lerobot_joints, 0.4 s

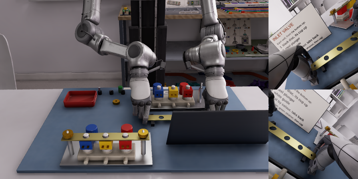R joints 34 13 -52 77 1 -66 61, 683 -33 22, 3 0 -100, 100 1 3, 14, tips 16 30 122, 18 72 123, 7 49 68, -11 46 60. L joints 21 13 -24 85 1 -64 32, 681 195 22, 3 0 -100, -100 -1 -3, 13, tips 16 -30 122, 18 -71 124, 7 -48 68, -11 -46 61. Torso joints 781. Base. Camera 1364 -44 518, -88 -3 -48, -2 100 -2
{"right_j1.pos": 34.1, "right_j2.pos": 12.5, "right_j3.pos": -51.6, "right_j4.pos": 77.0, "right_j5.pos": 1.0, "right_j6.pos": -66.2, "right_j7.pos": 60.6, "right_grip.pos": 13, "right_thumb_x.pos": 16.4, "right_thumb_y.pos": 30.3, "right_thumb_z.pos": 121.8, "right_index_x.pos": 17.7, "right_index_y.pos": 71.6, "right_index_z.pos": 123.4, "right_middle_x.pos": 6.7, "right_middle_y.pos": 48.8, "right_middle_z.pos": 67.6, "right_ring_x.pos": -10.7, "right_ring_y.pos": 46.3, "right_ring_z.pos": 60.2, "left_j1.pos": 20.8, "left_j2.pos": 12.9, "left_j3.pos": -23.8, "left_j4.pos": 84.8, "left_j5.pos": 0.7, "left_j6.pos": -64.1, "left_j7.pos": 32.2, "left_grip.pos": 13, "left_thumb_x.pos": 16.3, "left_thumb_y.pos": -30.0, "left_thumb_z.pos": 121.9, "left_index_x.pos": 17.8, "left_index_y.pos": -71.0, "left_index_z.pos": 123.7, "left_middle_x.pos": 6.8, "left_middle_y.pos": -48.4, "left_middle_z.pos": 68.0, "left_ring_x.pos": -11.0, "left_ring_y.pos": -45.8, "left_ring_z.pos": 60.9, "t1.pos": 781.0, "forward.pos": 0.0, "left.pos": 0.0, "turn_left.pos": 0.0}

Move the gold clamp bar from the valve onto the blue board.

{"right_j1.pos": 34.0, "right_j2.pos": 12.4, "right_j3.pos": -51.6, "right_j4.pos": 76.8, "right_j5.pos": 0.8, "right_j6.pos": -66.0, "right_j7.pos": 60.7, "right_grip.pos": 13, "right_thumb_x.pos": 16.4, "right_thumb_y.pos": 29.3, "right_thumb_z.pos": 121.8, "right_index_x.pos": 17.6, "right_index_y.pos": 71.6, "right_index_z.pos": 122.7, "right_middle_x.pos": 6.8, "right_middle_y.pos": 48.1, "right_middle_z.pos": 67.6, "right_ring_x.pos": -10.7, "right_ring_y.pos": 45.7, "right_ring_z.pos": 60.7, "left_j1.pos": 20.7, "left_j2.pos": 12.8, "left_j3.pos": -23.9, "left_j4.pos": 84.7, "left_j5.pos": 0.6, "left_j6.pos": -63.9, "left_j7.pos": 32.2, "left_grip.pos": 12, "left_thumb_x.pos": 16.3, "left_thumb_y.pos": -29.4, "left_thumb_z.pos": 122.4, "left_index_x.pos": 17.9, "left_index_y.pos": -71.1, "left_index_z.pos": 123.7, "left_middle_x.pos": 6.8, "left_middle_y.pos": -47.9, "left_middle_z.pos": 68.6, "left_ring_x.pos": -10.9, "left_ring_y.pos": -45.1, "left_ring_z.pos": 61.3, "t1.pos": 781.0, "forward.pos": 0.2, "left.pos": 0.0, "turn_left.pos": 0.0}
